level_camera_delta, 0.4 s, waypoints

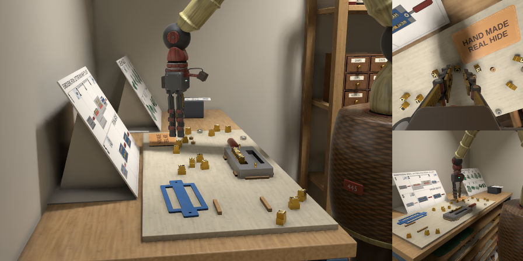R -57 287 1275, 0 100 0, 26 0 97, 26. Base. Camera 1197, 0 22 97, 100 1 0

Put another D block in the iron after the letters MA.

R501521498501509501500 B500500500
